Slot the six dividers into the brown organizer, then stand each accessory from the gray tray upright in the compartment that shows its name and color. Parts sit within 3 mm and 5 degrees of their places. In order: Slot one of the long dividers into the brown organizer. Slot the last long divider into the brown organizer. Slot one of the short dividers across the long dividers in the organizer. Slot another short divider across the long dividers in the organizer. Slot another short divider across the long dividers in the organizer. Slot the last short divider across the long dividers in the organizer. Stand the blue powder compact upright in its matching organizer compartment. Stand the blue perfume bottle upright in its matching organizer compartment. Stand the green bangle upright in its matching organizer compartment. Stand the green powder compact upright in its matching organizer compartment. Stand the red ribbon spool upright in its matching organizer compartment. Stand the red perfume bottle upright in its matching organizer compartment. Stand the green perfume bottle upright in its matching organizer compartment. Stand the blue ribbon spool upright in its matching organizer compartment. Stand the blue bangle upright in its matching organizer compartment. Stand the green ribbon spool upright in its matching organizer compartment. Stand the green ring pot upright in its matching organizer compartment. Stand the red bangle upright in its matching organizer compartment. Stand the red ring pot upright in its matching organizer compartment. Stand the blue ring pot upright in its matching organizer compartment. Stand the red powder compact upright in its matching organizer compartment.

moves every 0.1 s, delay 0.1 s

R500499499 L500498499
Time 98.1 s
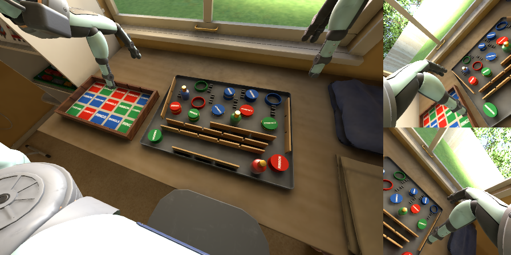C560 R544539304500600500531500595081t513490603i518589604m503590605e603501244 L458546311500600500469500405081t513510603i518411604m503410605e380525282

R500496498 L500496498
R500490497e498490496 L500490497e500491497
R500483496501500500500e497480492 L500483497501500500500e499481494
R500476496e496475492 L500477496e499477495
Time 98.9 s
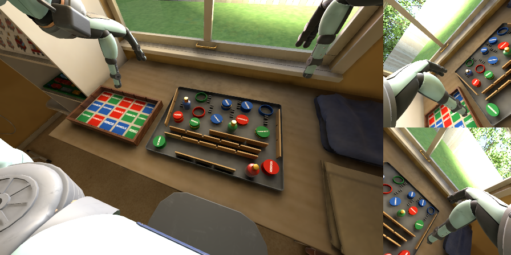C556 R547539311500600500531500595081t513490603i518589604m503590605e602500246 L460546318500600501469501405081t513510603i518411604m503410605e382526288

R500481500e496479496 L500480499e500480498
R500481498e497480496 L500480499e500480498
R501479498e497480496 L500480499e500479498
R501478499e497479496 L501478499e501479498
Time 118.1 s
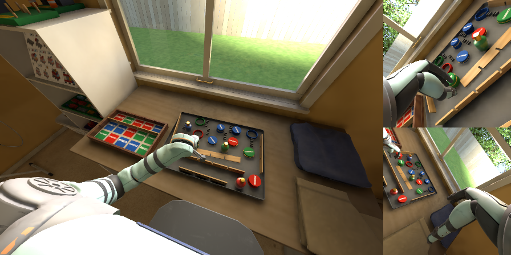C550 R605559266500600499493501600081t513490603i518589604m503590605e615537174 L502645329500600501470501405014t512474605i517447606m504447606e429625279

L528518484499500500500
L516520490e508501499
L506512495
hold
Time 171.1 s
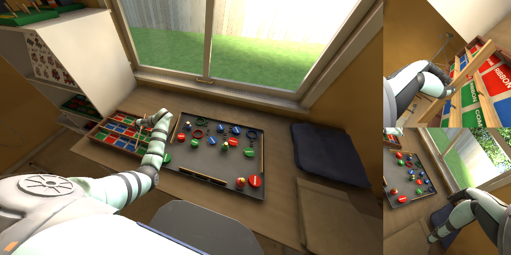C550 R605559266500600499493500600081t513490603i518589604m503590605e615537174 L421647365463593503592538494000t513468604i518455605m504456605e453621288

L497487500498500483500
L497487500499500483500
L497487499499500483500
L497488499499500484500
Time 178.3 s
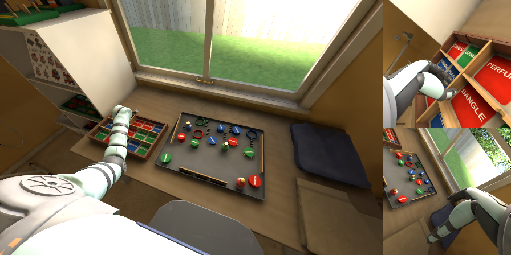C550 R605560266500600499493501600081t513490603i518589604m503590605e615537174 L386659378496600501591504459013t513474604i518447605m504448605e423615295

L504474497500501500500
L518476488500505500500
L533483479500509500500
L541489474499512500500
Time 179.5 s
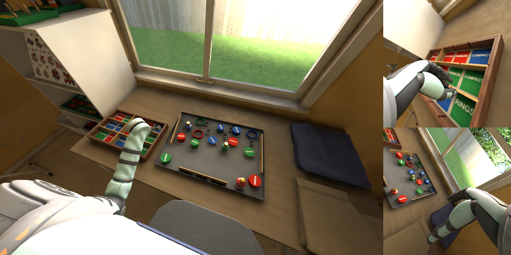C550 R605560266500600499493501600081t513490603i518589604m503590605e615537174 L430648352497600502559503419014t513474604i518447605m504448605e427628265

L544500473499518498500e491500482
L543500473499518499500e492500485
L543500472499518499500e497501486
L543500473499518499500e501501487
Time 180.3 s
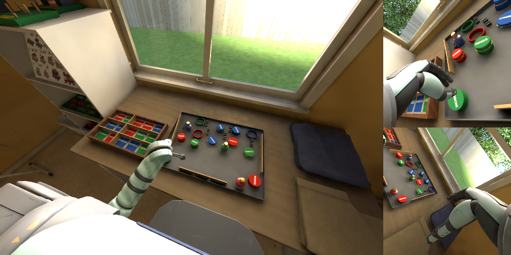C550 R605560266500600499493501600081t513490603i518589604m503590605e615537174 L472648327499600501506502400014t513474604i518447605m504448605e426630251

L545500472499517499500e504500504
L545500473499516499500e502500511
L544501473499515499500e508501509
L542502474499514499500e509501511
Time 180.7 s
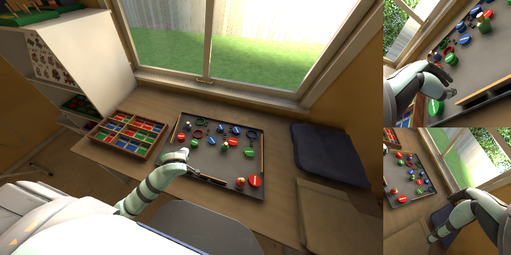C550 R605560266500600499493500600081t513490603i518589604m503590605e615537174 L491649315499600501483501401014t513474604i518447605m504448605e429630254

L538504476499512499500e508501515
L530507480499509500500e507500511
L522509485499506500500e507500506
L512506492499503499500e504500503
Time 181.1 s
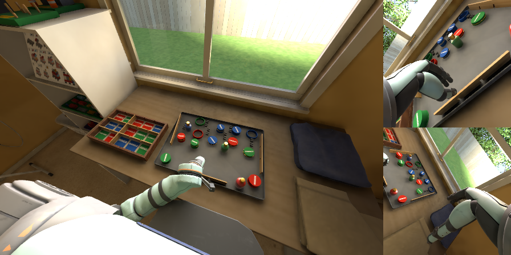C550 R605560266500600500493500600081t513490603i518589604m503590605e615537174 L505652307499600500470500405014t513474604i518447605m504448605e432630258

Le501500501
hold
hold
hold
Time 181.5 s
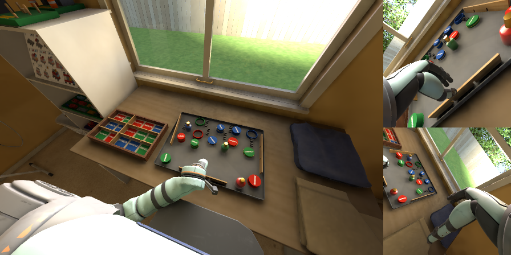C550 R605560266500600499493500600081t513490603i518589604m503590605e615537174 L506653306500600500469500405014t513474604i518447605m504448605e432630258

hold
hold
L498499500
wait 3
L499505501
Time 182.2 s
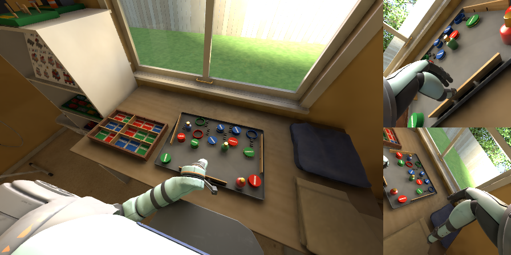C550 R605560266500600500493500600081t513490603i518589604m503590605e615537174 L506653306500600500469500405014t513474604i518447605m504448605e432630258

L499512501
L499514501
L499513500
L499511500
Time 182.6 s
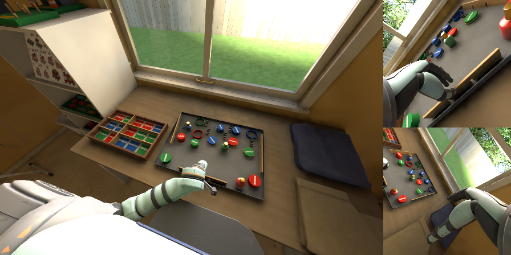C550 R605560266500600500493500600081t513490603i518589604m503590605e615537174 L506658307500600500469500405014t513474604i518447605m504448605e430630259

L499508500
L499504500
L499501500
hold
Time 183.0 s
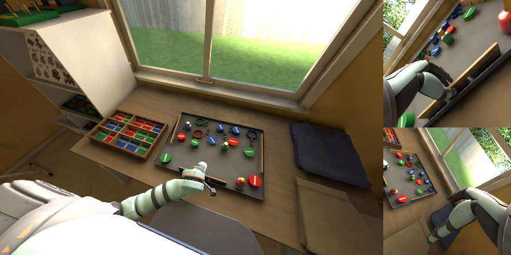C550 R605560266500600500493500600081t513490603i518589604m503590605e615537174 L506661307500600500469500405014t513474604i518447605m504448605e429630260

L499499499
Lt500499500i500502500m500502500
Lt500496500i500504500m500504500
Li500504500m500504500
Li500505500m500505500
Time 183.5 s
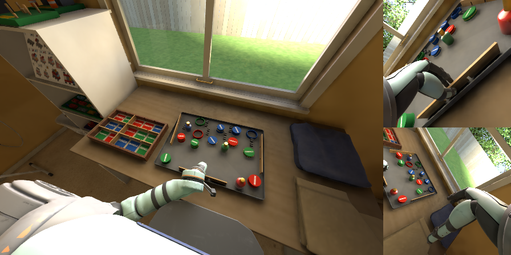C550 R605560266500600500493500600081t513490603i518589604m503590605e615537174 L506661307500600500469500405008t513471604i518450605m504451605e429630259

Lt500497500i500505500m500505500
Lt500497500i500505500m500505500
Lt500498500i500505500m500505500
Lt500497499i499502499m500501499
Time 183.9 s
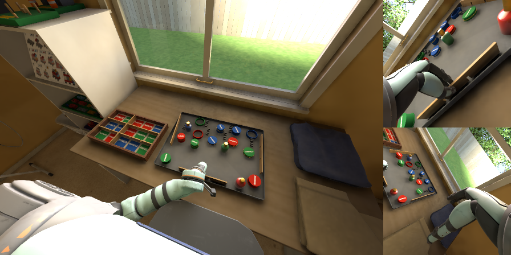C550 R605560266500600500493500600081t513490603i518589604m503590605e615537174 L506661307500600500469500405002t513470605i518455606m504455606e429630260

Lt501491497i499505497m500501498
Lt502486494i499507496m500502497
Lt502487495m500503498
L499497500t501488496m500505498
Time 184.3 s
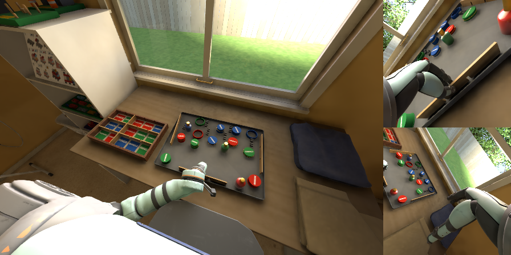C550 R605560266500600499493500600081t513490603i518589604m503590605e615537174 L506661307500600500469500405000t513468603i518455605m504454605e429630259

L499493500
L499481500i499508497
L499469500e508501500
L499458500e510500510
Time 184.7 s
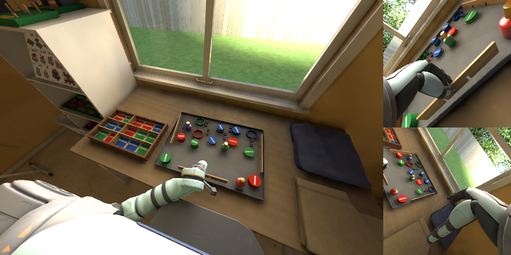C550 R605560266500600500493500600081t513490603i518589604m503590605e615537174 L506654307500600500469500405000t513468604i517455605m503455605e431630259

L497452502500499500500e512499517
L483461511500494500500e503498517
L468474522500487500500e496499508
L461485526500483499500e494500498
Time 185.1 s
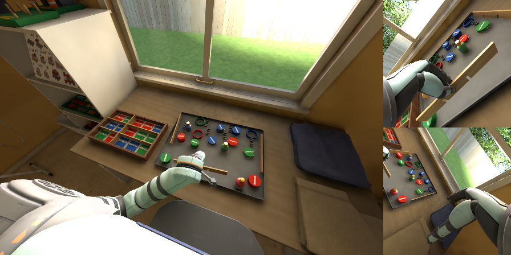C550 R605560266500600499493500600081t513490603i518589604m503590605e615537174 L499638312501600500478500402000t513468604i517455605m503455605e432629265

L461493525500482499500e494501494
L463497524500482500500e496500494
L465498523500482500500e498500495
L466499523501481500500e499500497
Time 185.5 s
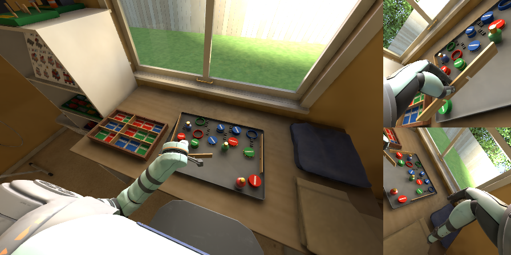C550 R605560266500600500493500600081t513490603i518589604m503590605e615537174 L484636322502600499504499400000t513468604i517455605m503455605e431630262

L467499522501481500500e500501499
L467499521500481499500e502500500
L468500521500481499500e498499505
L468500521501481500500e494498510
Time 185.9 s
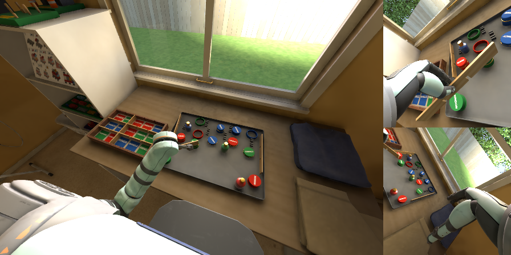C550 R605560266500600500493500600081t513490603i518589604m503590605e615537174 L470636332504600500532499405000t513468604i517455605m503455605e431629263

L468499521501482500500e498498509
L469498521501482499500e503499507
L469499520501482500500e505499508
L469499520501482500500e505499510
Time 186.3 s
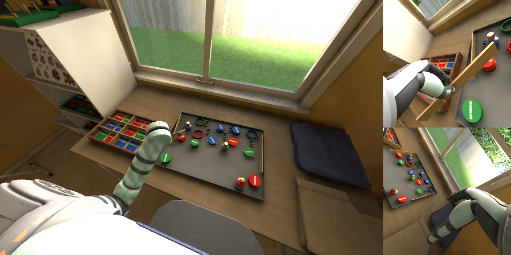C550 R605560266500600500493500600081t513490603i518589604m503590605e615537174 L456636341504600502557499418000t513468604i517455605m503455605e431629267

L469499521501482500500e504498512
L468499521501482500500e503497514
L466500522501481500500e501496515
L465502523501481500500e499495517
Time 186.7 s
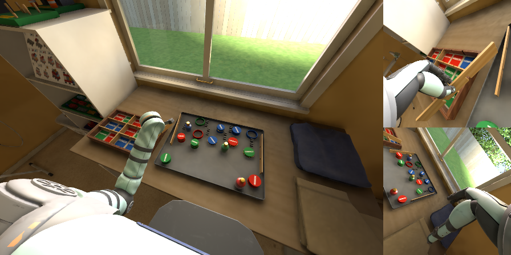C550 R605560266500600500493500600081t513490603i518589604m503590605e615537174 L442636350504600504577499436000t513468604i517455605m503455605e433627273

L464503524502482500500e500494518
L463507524502483500500t500489496
L465511523501484500500
L472515518501489500500
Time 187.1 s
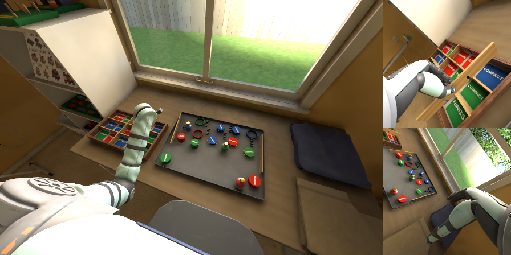C550 R605560266500600500493500600081t513490603i518589604m503590605e615537174 L427640361503600506591499459000t512468604i517455605m503455605e432624281

L481517511501493500500
L490511505
L497503501
hold
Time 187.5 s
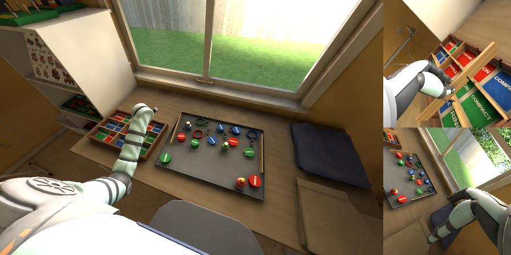C550 R605559266500600499493500600081t513490603i518589604m503590605e615537174 L422645364503600507593499464000t512468604i517455605m503455605e429623282

hold
hold
hold
L500503500502501503500
L501508501503502505500
